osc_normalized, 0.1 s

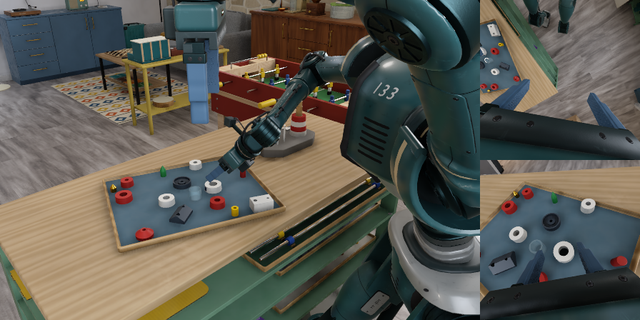R 436 -334 70, 64 -29 -71, -40 -92 1, 62. L 383 163 452, 0 0 -100, 0 100 0, 110. Base. Camera 308 679 622, 6 -89 -45, -100 -6 -1

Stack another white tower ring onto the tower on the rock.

[0.002, -0.003, -0.007, 0.000, 0.000, 0.000, -0.13, 0.000, 0.000, 0.000, 0.000, 0.000, 0.000, -1.00, 0.000, 0.000, 0.000]
